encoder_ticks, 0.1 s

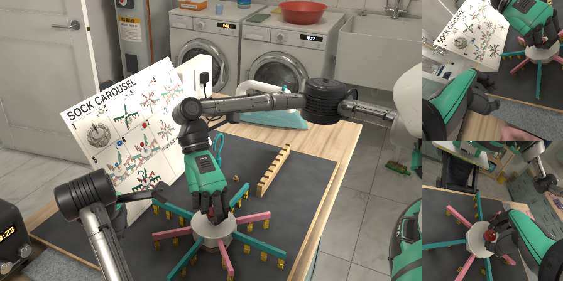R joints 96 19 -84 70 123 -94 -89, 482 -4 90, 1 0 -100, -78 62 0, 28, tips 15 26 124, 24 69 126, 6 68 125, -10 40 66, -21 39 59. L joints 72 46 -43 90 82 -81 -18, 579 188 132, 0 0 -100, -61 79 0, 24, tips 15 -27 124, 23 -67 125, 6 -66 126, -10 -40 66, -22 -39 60. Torso joints 223. Base. Camera 201 556 648, 39 -76 -52, -89 -46 0
3145,2268,1091,2840,3448,980,1038,28,15,26,124,24,69,126,6,68,125,-10,40,66,-21,39,59,2866,2569,1559,3076,2980,1131,1838,24,15,-27,124,23,-67,125,6,-66,126,-10,-40,66,-22,-39,60,223,0,0,2048

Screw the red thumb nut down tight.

3138,2354,1094,2955,3424,1122,1242,10,15,33,123,23,65,124,6,65,124,-10,40,63,-21,39,56,2866,2568,1559,3075,2980,1132,1838,24,15,-28,124,23,-67,125,6,-67,126,-10,-40,66,-22,-39,59,224,0,0,2048
